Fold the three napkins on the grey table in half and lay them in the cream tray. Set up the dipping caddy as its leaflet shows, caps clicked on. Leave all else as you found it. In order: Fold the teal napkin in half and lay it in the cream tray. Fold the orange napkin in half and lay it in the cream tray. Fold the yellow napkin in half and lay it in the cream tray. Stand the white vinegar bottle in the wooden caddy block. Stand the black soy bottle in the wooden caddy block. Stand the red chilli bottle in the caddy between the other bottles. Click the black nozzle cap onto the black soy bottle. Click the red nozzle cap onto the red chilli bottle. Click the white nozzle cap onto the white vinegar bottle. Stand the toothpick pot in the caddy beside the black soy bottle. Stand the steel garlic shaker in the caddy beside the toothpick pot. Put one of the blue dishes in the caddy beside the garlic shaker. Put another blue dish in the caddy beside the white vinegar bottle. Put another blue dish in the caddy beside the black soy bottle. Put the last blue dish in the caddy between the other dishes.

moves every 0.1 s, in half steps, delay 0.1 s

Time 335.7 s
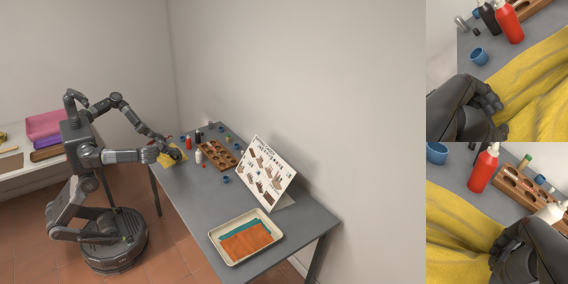C536 R424815633498600510586497551000t516544621i521559624m504558624r487556621l472558609e403734544 L390815675507600494416503446022t515471623i521434625m504433625r487431622l472430609e311733710

hold
L498506498
L498514498e505504497
L498520498
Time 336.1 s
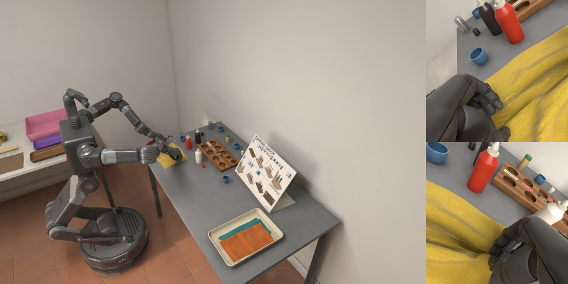C536 R424815633498600510586497551000t516544621i521559624m504558624r487556621l472558609e403734544 L390816675507600494416503446027t515474625i521432625m504432625r487431622l472430609e311733710

L500516500
L498514500
L498508500
L498504498
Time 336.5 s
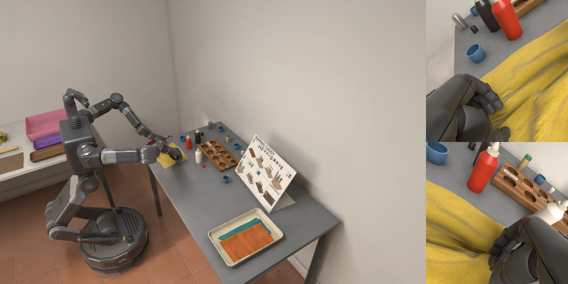C536 R424815633498600510586497551000t516544621i521559624m504558624r487556621l472558609e403734544 L390819675507600494416503446027t515475625i521432625m504432625r487431622l472430609e312734709

Lt500498500i500502500m500502500r500502500l500502500
L498504500t500493499m500501500r500506500l500505500
Lt501487497i500505499m500503499l500505500
L500504502t502481495i500508498m500504499l500504500
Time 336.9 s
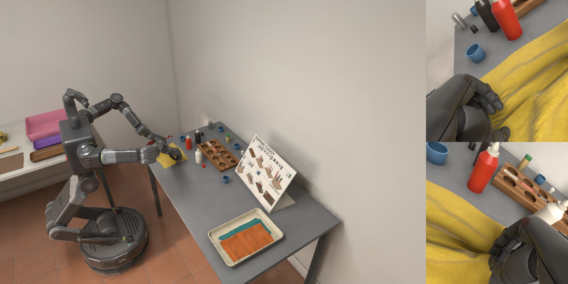C536 R424815633498600510586497551000t516544621i521559624m504558624r487556621l472558609e403734544 L390819675507600494416503446026t515474625i521434625m504433625r487434622l472432609e312735709

Lm500505499r500502500
L500502502i500505499r500502500l500502500
Lt500496499m500503500r500502500l500502500
L498502500i500502500m500503500r500502500l500503500
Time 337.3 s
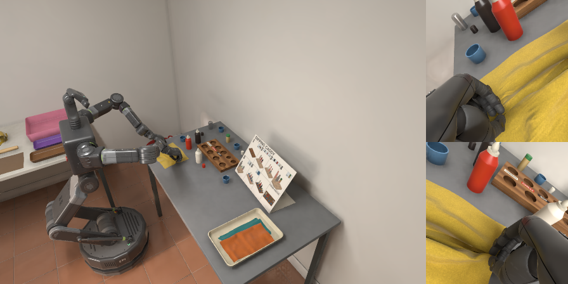C536 R424815633498600509586497551000t516544621i521559624m504558624r487556621l472558609e403734544 L391820675507600494416503446001t517456620i521442623m504437624r487438622l472436609e312735709

L498502500t500497500i500502500m500503500r500502500
Li500503500m500503500r500502500l500502500
Lt500497499i500503499m500504500r500502500l500502500
Lt500497499i500504499r500503500l500502500
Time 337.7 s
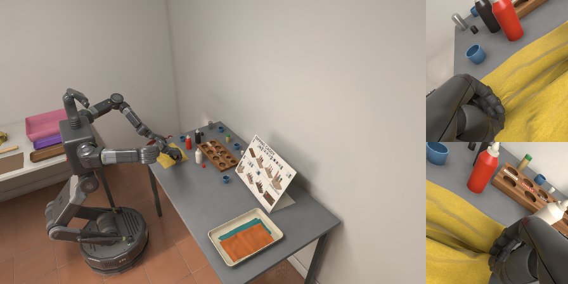C536 R424815633498600510586497551000t516544621i521559624m504558624r487556621l472558609e403734544 L392819675508600494416503446000t516454620i521443624m504439624r487442622l472440609e312735709

Lt500496499m500504500l501502500
Li500504499
Lm500504499r500501500l500502500
Lt500496498i500505498m500504499r500502500
hold
Ll500501500
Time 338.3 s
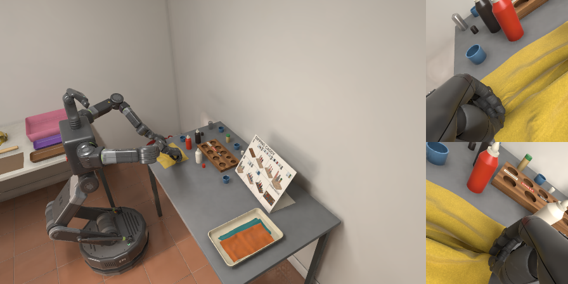C536 R424815633498600510586497551000t516544621i521559624m504558624r487556621l472558609e403734544 L392820676508600494416503446000t516453620i521443624m504442624r487444622l472442609e312735709

Li499505499
Lt501496499
hold
Lt501495498m500503500
Li500506498r500501500l500501500
R498496500 Lt501494498
R497492503
R495486505
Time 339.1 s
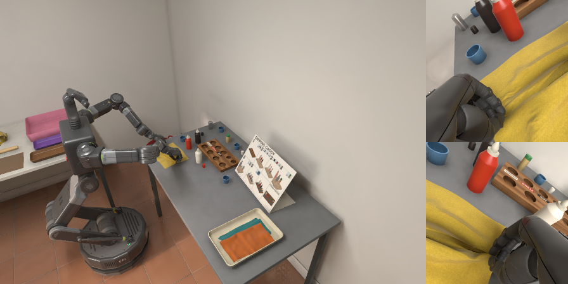C536 R424815633498600509586497551000t516544621i521559624m504558624r487556621l472558609e403734544 L392819676508600494416503446000t516453621i521444624m504443624r487446622l472444609e312735709

R495480505 Lr500501500l500501500
R495470503 Li499507498m500503500
R495462505
R493458506 Lm500503499
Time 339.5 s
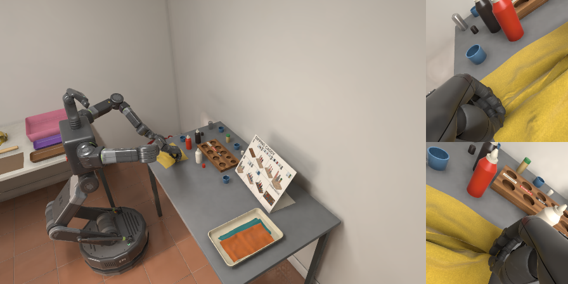C536 R423811634498600510586497551000t516544621i521559624m504558624r487556621l472558609e403732544 L392819676508600494416503446000t516453621i521444625m504444624r487447622l472445609e312735709

R492456508 Lt501493497m500503499
R490454510e497470505 Lt499508503i501501500m500498501r500502500l500503500
R488454511 Lt499505504i501503501r500505500l500506500
R487456513 Lt500504503i500504500r500505500
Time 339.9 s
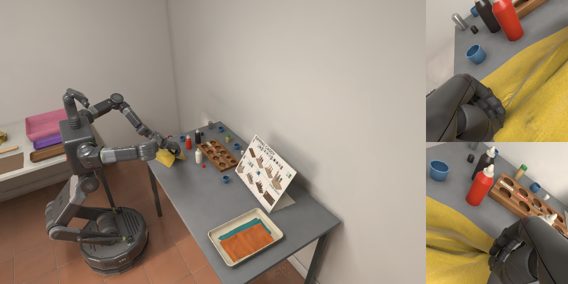C536 R422802636498600510586496551000t516544621i521559624m504558624r487556621l472558609e402726544 L392819675508600494416503446000t515457623i521444625m504444624r487449622l472448610e312735709

R485458516 Lt500499501i500505500r500504500
R485458518 Lt500498501i500507499
R485458518
R485460518 Lt500497500i499507498
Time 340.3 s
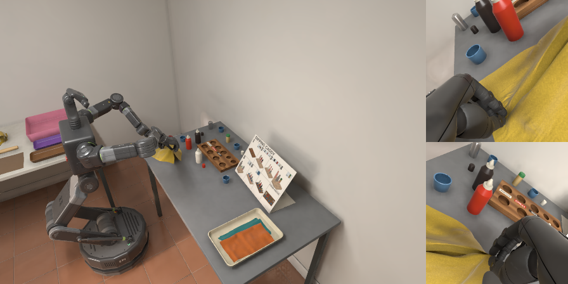C536 R419795639498600510586497551000t516544621i521559624m504558624r487556621l472558609e402723545 L392819675508600494416503446000t515455625i522446627m504443625r487453622l472451609e312735709

R483460518e495474515 Lt501495498i499508498m500502500r500499500l501499500
R482462520 Lt502486495i498512496m500505499r501500500l501500500
R480462523 Lt503481492i498515494m500506498
R480464523 Lt503482493r500501500
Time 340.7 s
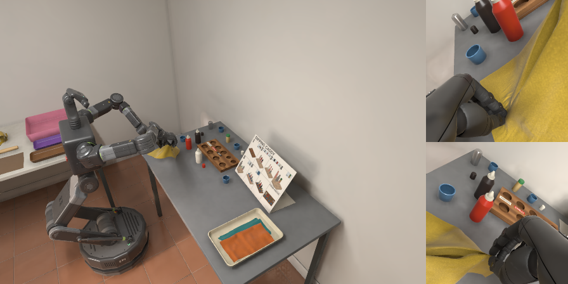C536 R416788643498600510586497551000t516545621i521559624m504558624r487556621l472558609e401719548 L392819675507600494416503446000t514454624i521448626m504445625r488453622l473451609e312735709

R478464523
R479468525
R479470525
R480474523
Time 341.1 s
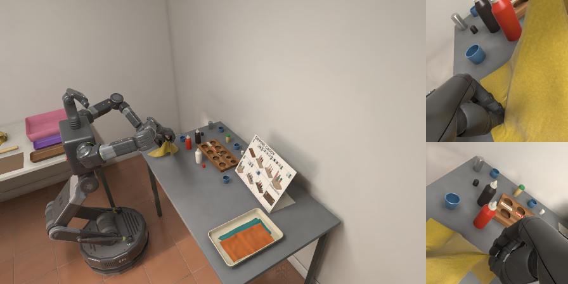C536 R413782647498600509586497551000t516545621i521559624m504558624r487556621l472558609e400716552 L392819675507600494416503446000t513453624i521448626m504447624r488453622l473451609e312735709

R484476520
R487484515
R492488510e495490513
R495492503
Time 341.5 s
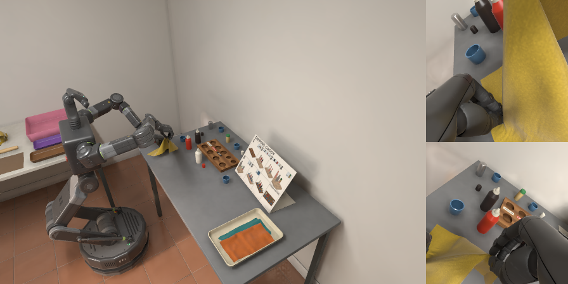C536 R410778651498600509586497551000t516545621i521559624m504558624r487556621l472558609e399714556 L392819675507600494416503446000t513453624i521448626m504446624r488453622l473451609e312735709

R496494501
hold
hold
hold
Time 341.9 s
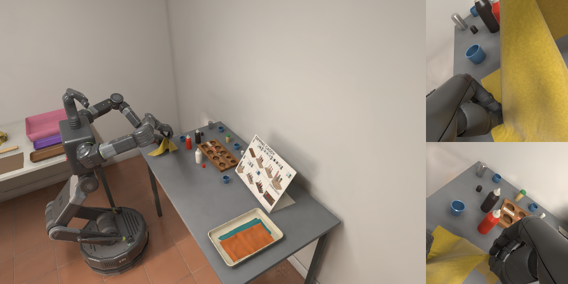C536 R409778652498600510586497551000t516545621i521559624m504558624r487556621l472558609e398712557 L392819675507600494416503446000t513453624i521448626m504446624r488453622l473451609e312735709

hold
hold
hold
hold
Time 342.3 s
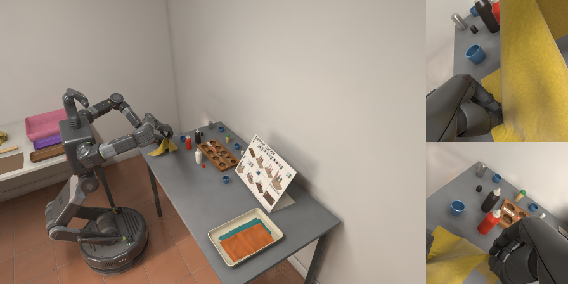C536 R409778652498600510586497551000t516545621i521559624m504558624r487556621l472558609e398712557 L392819675507600494416503446000t513453624i521448626m504446624r488453622l473451609e312735709

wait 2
L498496500
L498490500
L498482500
L498476500
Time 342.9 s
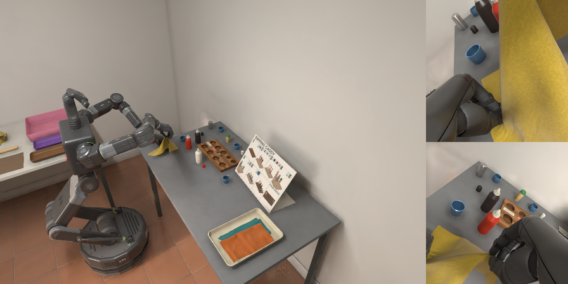C536 R410778652498600509586497551000t516545621i521559624m504558624r487556621l472558609e398713557 L391819675507600494416503446000t513453624i521448626m504446624r488453622l473451609e312734709

L496480501
L496486501498500498500i499514495
R498496500 L493490506495500495500t503490496i500510496m500502499r500497500l499498500
R498494502 L492486512490500492500t503500499i500504498m500501500r500495500l499495500
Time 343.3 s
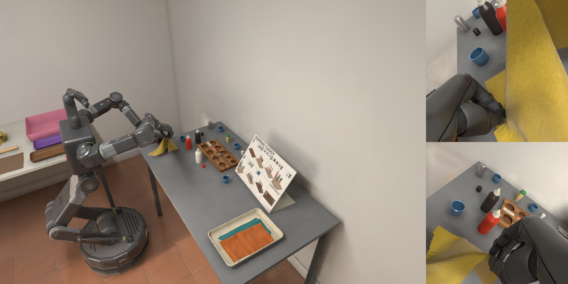C536 R409777652498600510586497551000t516545621i521559624m504558624r487556621l472558609e398712557 L391816676507600494416503446000t513453624i521448626m504446624r488453622l473451609e311733710

R495488505 L487484517486500491500t502510500i500494500m500496501r500490500l499492500
R493484506 L486480519481500490500t502505500i500496500m500500501r500495500l500495500e452500525
R490478508 L483478524479500486500t502508501i500496499m500495501r500492500l500494500e444498527
R488472513 L482474529476500483500t501503500i499497499m500499500r500498500
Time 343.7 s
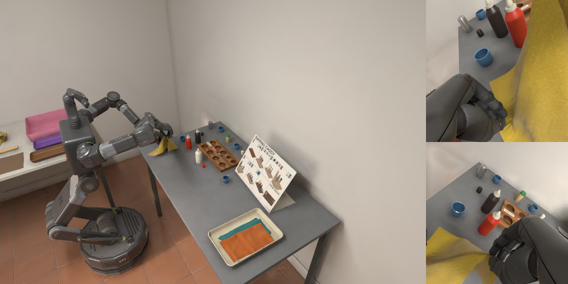C536 R409776653498600509586497552000t516545621i521559624m504558624r487556621l472558609e398712558 L390813678513598485416502446000t514460624i522447626m504444625r488445622l472444609e304733714

R485468518 L478472531473500481500t500508500i499492500m500493500r500493500l501493500
R482466522 L480472529473500481500t500502500i500496501m500499500r500499500l501498500
R480468523 L480472531471500482500t500507500i500493500m500494500r500494500l500494500
R481468525 L482474529471500482500t500502500i500497500m500498500r500497500l500497500
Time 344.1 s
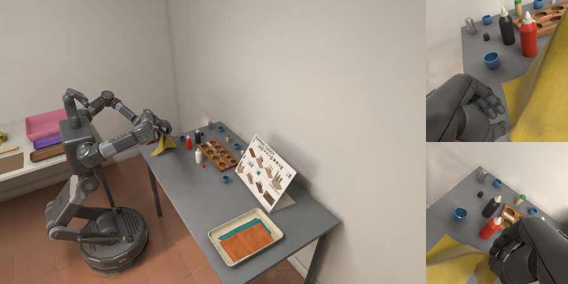C536 R406770657498600509586497551000t516545621i521559624m504558624r487556621l472558609e396709562 L386808684525591467416503445011t515466624i521440626m504440625r488440622l473438609e287735721

R481472525 L482474531471500482500t500508500i500492500m500492500r500492500l500492500
R481474527 L482476529471500482500t500502500i500498500m500498500r500498500l500498500
R480476529e484484530 L482474529471500482500t500507500i500494500m500494500r500494500l500494500
R478478531 L483476526471498482500t500502500i500498500m500498500r500498500l500498500
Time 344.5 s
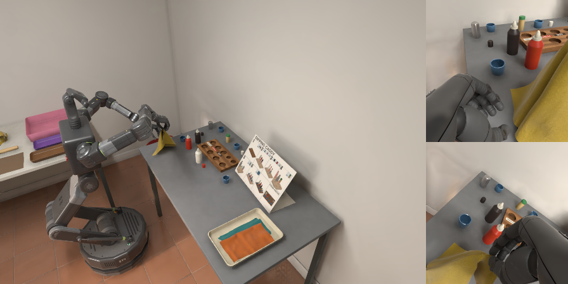C536 R403765661498600509586497551000t516545621i521559624m504558624r487556621l472558609e394707566 L384803689534581452417502445022t515472624i521434625m504434625r488434622l473432609e277736723

R478480531 L483474526473498481500t500507500i500493500m500493500r500493500l500493500
R478480531 L483478526471500482500t500502500i500498500m500498500r500498500l500498500
R478478529 L485476526471500480500t500507500i500494500m500494500r500494500l500493500
R479474527 L487478525471500482500t500502500i500498500m500498500r500498500l500498500
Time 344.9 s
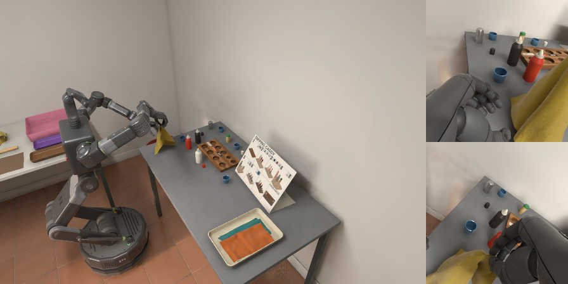C536 R399762668498600509586497552000t516545621i521559624m504558624r487556621l472558609e391705572 L381799694543566438417501444033t515477624i521429625m504429625r487429622l472427609e270735723

R477472528 L485480524471500482500t501507500i500493500m500493500r500493500l500493500e490496500
R478468529 L487478523473500481500t501502500i500498500m500498500r500498500l500499500e488508501
R479466527 L486482521473500481500t500507500i500494500m500494500r500494500l500494500e480522500
R482462522 L488480521474500483500t500502500i500499500m500498500r500499500l500498500e484526500
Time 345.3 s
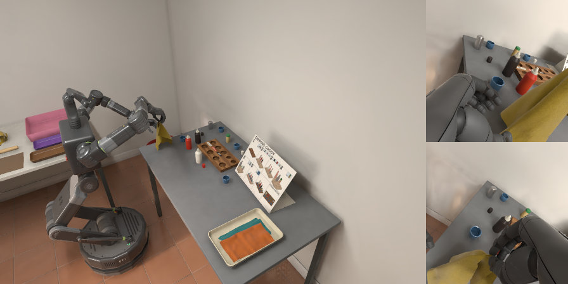C536 R395756675498600509586497551000t516545621i521559624m504558624r487556621l472558609e387703579 L378794700551544426417501444043t515482624i521424625m504424625r487423622l472422610e266735724

R488460513 L490484519476500485500t500507500i500494500m500494500r500494500l500494500e492518500
R496462501 L491486514479500486500t500502500i500498500m500498500r500498500l500499500e498514500
R501458494 L494488510483498489500t500505500i500495500m500495500r500495500l500496500
R502454491 L495490507488498492500t500502500i500498500m501498500r500498500l500498500
